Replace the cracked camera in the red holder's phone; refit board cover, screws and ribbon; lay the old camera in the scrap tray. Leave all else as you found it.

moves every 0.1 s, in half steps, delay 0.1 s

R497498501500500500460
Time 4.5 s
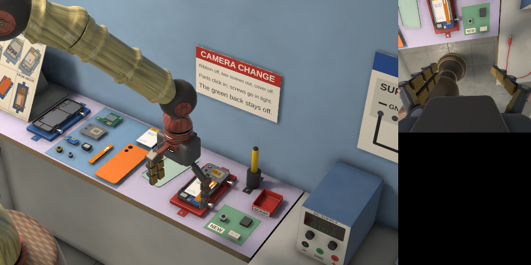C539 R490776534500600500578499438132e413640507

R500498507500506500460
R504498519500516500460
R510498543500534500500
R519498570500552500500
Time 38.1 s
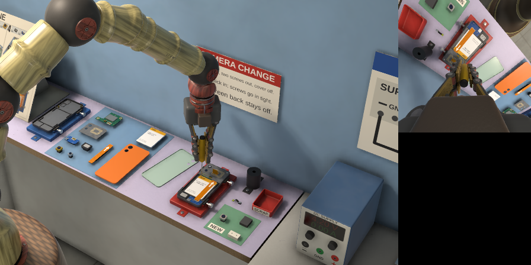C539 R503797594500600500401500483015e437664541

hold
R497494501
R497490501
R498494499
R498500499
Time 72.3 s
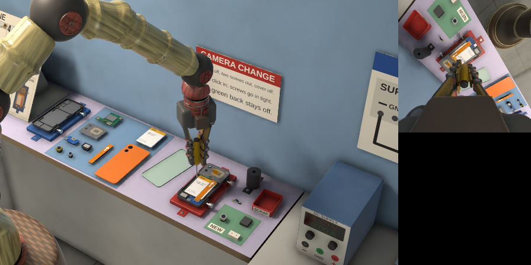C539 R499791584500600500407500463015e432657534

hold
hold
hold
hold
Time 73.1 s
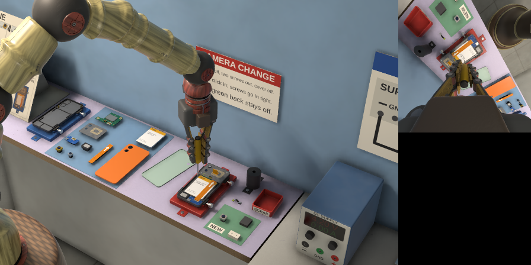C539 R501791588500600500408500462015e434659537

R511508541501512498500
R505512525501528498500
R501510510503532499500
R499506502503526499500
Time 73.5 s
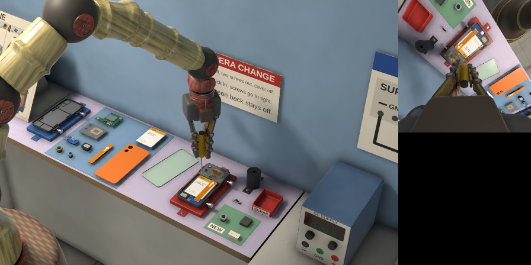C539 R503794595500600500403500476015e436662541

R498502499501516498500
R498500499
R500498500500500500500
hold
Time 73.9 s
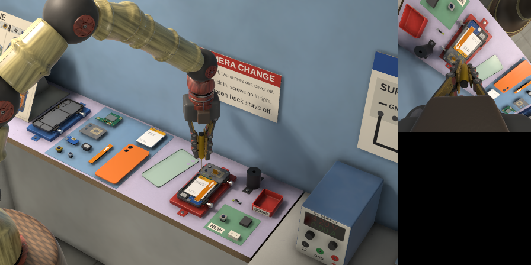C539 R503795595501600500401501483015e436662541

hold
R498500496
R497504498
R498508499
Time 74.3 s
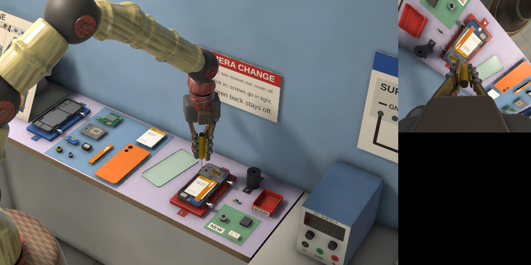C539 R503796595500600500402501483015e437663541

R498506499
R498504499
hold
hold
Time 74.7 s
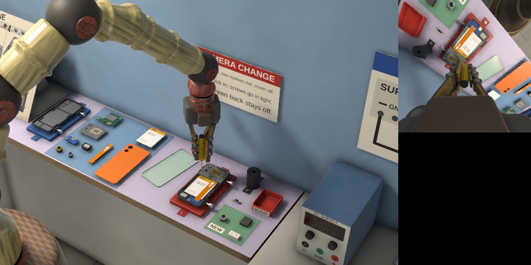C539 R503797595500600500401501483015e437663542

R498500496500454500500
R498500496500406500500
R498500496498384499500
R498500496498382499500
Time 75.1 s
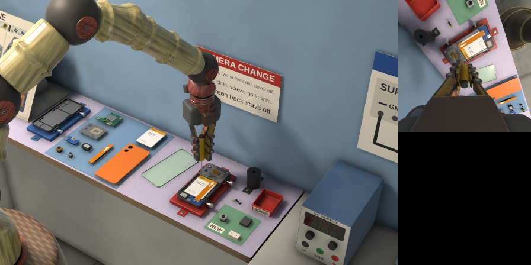C539 R503797595500600500424501435015e437663542

R498500496498382499500
R498500496500382500500
R499500497500382500500
R499500497500382500500
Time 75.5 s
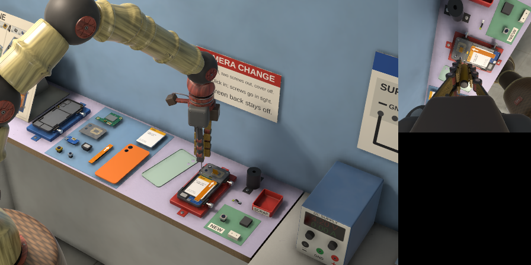C539 R503797595500600500511500401015e437663541

R499500497500382500500
R499500497500382500500
R499500497498382499500
R499500497499382497500
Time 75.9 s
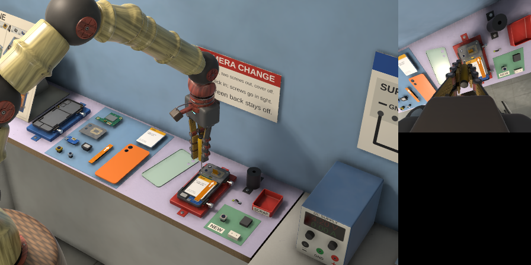C539 R503797595501600500582499443015e437663542

R499500497501382498500
R499500497500382500500
R501500498498382499500
R498500499498382499500
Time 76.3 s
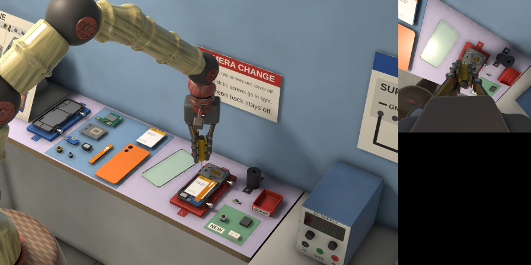C539 R503797595500600500599500514015e437663541

R498500499501382498500
R498500499501382498500
R498500499500382500500
R498500499498382499500
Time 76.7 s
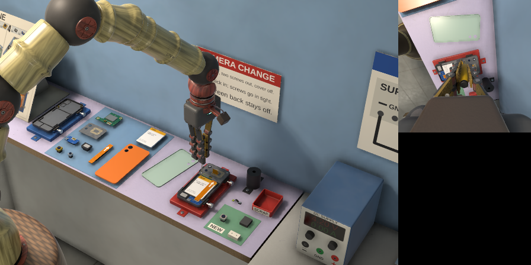C539 R503797595500600500545500589015e437664541

R498500499500382500500
R498500499501388498500
R498500499501414498500
R498500499500444500500
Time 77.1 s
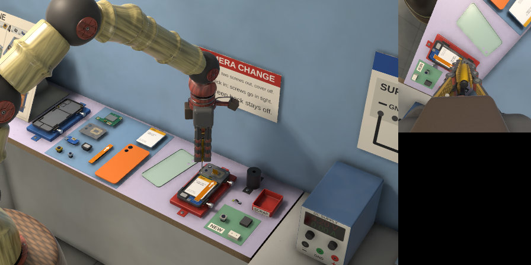C539 R503797595500600501481499598015e437664541

R498496499500472500500
R497492498500498500500
R497490498500548500500
R499492497500594500500
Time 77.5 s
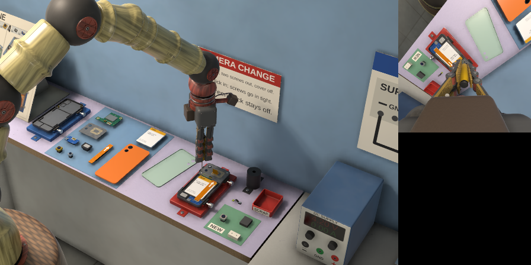C539 R503796595500600500483500599015e437663541

R499494497500616500500
R499496497500618500500
R499496497500618500500
R499496497500620500500
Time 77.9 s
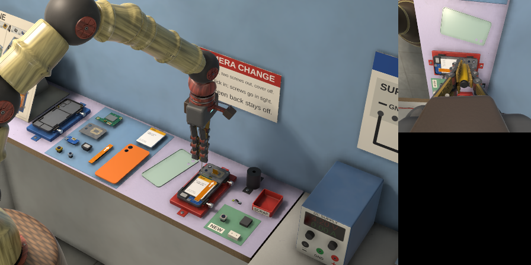C539 R503796595500600501564499577015e437663541

R497496498500620500500
R497496498500620500500
R497496498500620500500
R497496498500620500500
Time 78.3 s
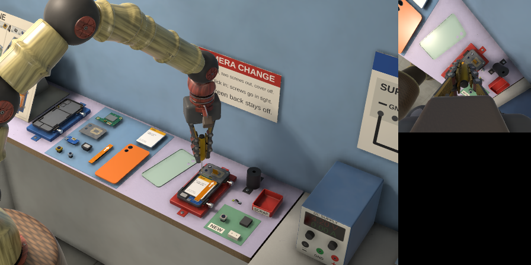C539 R503796594501600500599499489015e436663541

R497498498499620502500
R497498498500620500500
R498496499500620500500
R498494499500620500500
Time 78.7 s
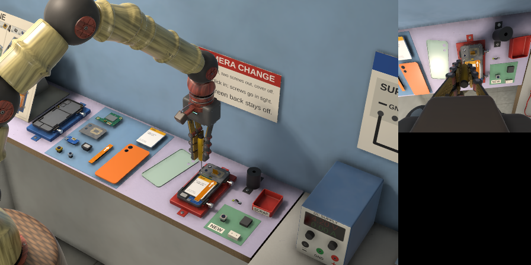C539 R503796594501600499555499416015e436663541

R498496499502620501500
R497498501500620500500
R497496501500620500500
R497496501500620500500
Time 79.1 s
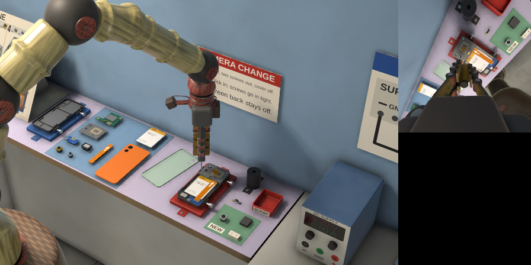C539 R503796595500600499470500405015e437663541

R498496499501620498500
R498496499500620500500
R498496499500620500500
R500498500500612500500
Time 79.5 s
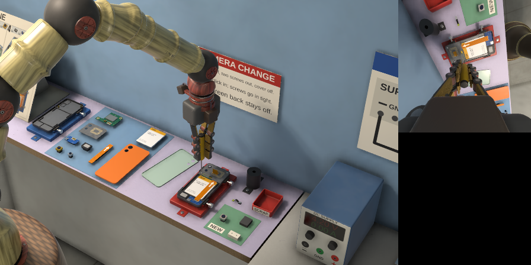C539 R503796595500600500412500452015e437663541

R500502500501572498500
R498504499
R497502498500504500500
hold
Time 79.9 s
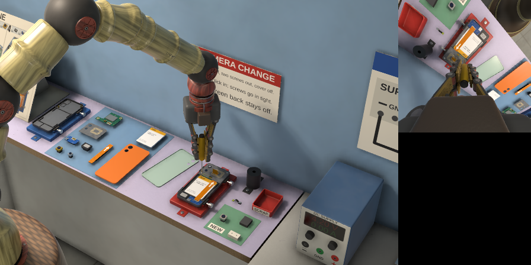C539 R503797595501600500402501483015e437663541

R498502499
hold
R497502498500492500500
R497502498500452500500
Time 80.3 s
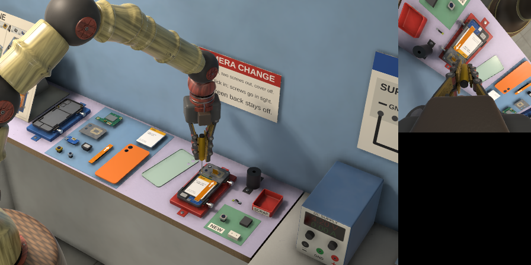C539 R503797595500600500402500481015e437664542

R497502498500408500500
R497502498500386500500
R498502496500382500500
R498502496502382501500
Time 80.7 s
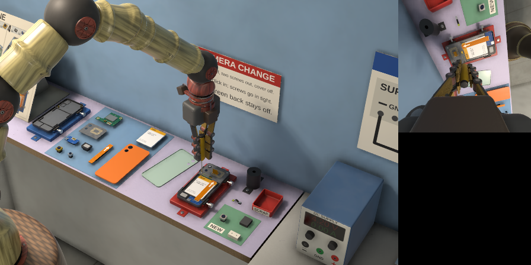C539 R503797595501600500440500420015e437664542

R498502496500382500500
R498500496500380500500
R498500496500380500500
R498500496500382500500
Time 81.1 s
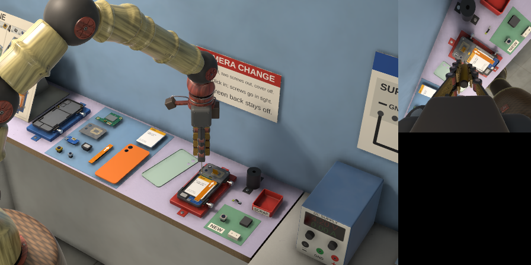C539 R503797595501600500522500402015e437663541

R498500496498382499500
R498500499498380499500
R499500497500380500500
R499500497499382502500
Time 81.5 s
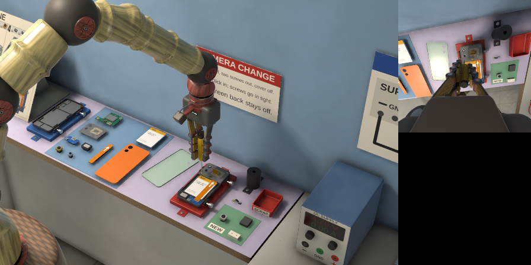C539 R503797595501600500593499462015e437663541

R499500497500382500500
R498500499498382499500
R498500499498384499500
R498500499500384500500
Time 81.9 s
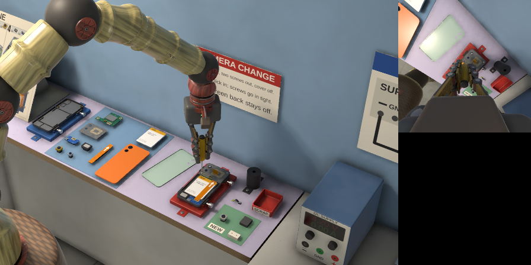C539 R503797595501600500589499545015e437664541

R498500499500382500500
R498500499500382500500
R497500501500382500500
R496500499501384498500
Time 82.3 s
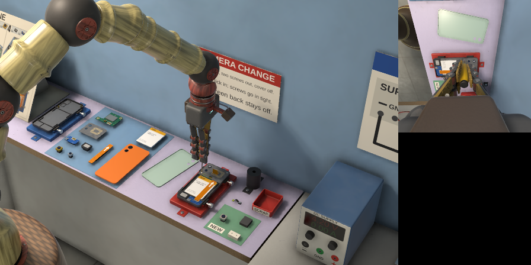C539 R503797595500600500534500594015e437664541

R497500498501388498500
R497500498500414500500
R498500499500446500500
R498496499500474500500
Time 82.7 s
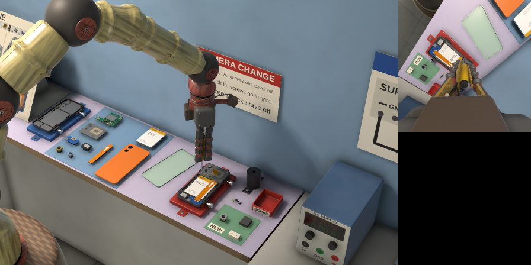C539 R503797595500600500472500596015e437664541

R497492498500500500500
R498490496500548500500
R499492497500594500500
R499496497500616500500
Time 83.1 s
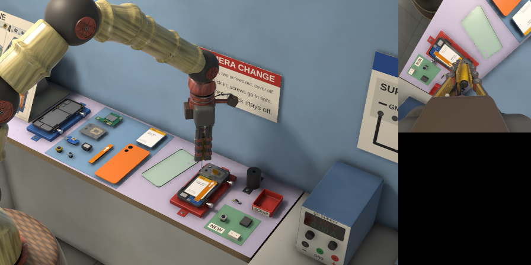C539 R503796595500600500514499599015e437663541

R499496497500620500500
R498496496500620500500
R497496498500620500500
R497498498500620500500
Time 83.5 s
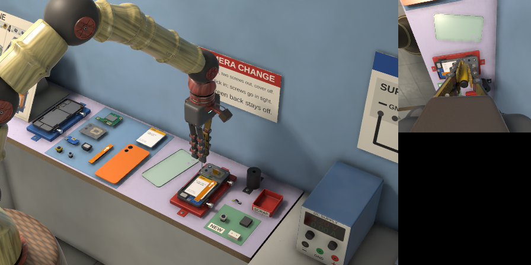C539 R503796595501600500579499561015e436663541

R498498499500620500500
R498496499500620500500
R497496498500620500500
R497496498500620500500
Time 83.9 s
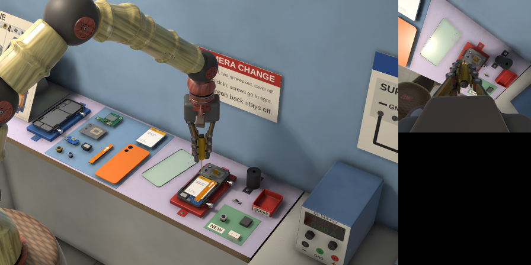C539 R503796595501600500598499478015e436663541

R497498498502620501500
R498496499502620501500
R497496498500620500500
R498496499500620500500
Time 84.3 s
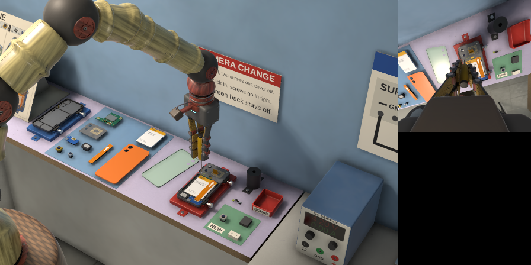C539 R503796595501600500545499411015e436663541

R497498501500620500500
R498496499500620500500
R498496499500620500500
R498496499502620501500
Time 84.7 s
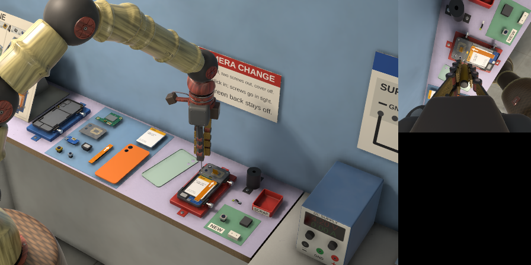C539 R503796595500600500450500413015e436663541

R497498501502620501500
R498496499500620500500
R498498499500612500500
R498502499500572500500
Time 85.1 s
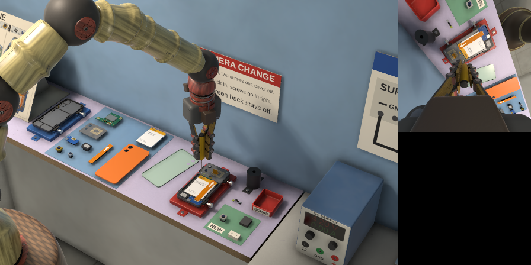C539 R503796595500600500404500471015e436663541

R498506499
hold
hold
hold
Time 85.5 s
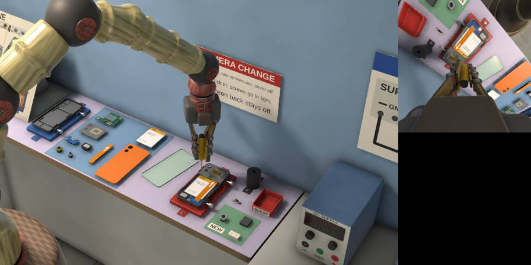C539 R503797595500600500402500482015e437664541

R497500498501452498500
R497500498501404498500
R498500496500384500500
R498500496500382500500
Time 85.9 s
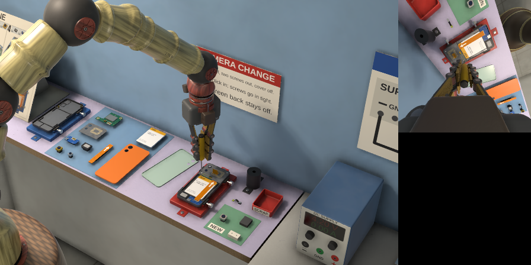C539 R502797595500600500425500434015e437664541

R499500497500382500500
R499500497498382499500
R499500497498382499500
R499500497501382498500
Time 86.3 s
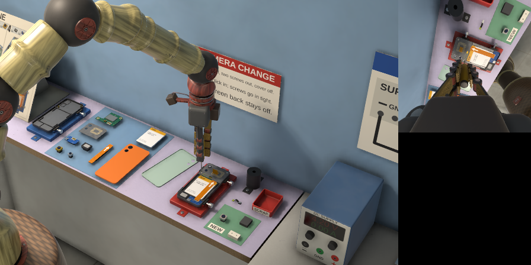C539 R502797595501600499511499401015e437664541

R499500497501382498500
R499500497500382500500
R499500497500382500500
R501500498500382500500
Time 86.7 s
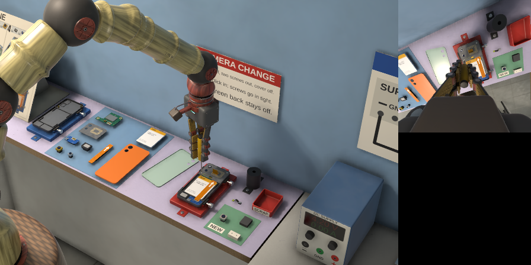C539 R503797595501600500576499435015e437664541

R501500498500382500500
R500500500500382500500
R498500499501382498500
R498500499501382498500
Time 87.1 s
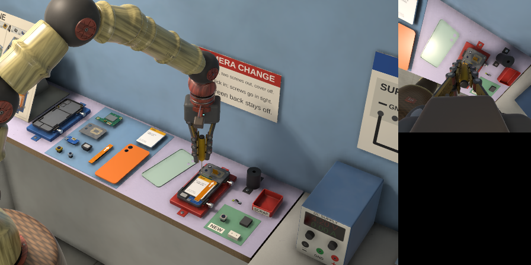C539 R503797595501600500597499526015e437664541

R498500499500382500500
R500500500500382500500
R497500501500382500500
R497500501501382498500
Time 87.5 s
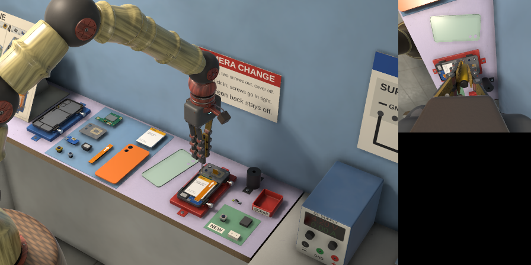C539 R503797595500600500553500585015e437664541

R497500501501382498500
R497500501500388500500
R497500501500414500500
R497500498500446500500
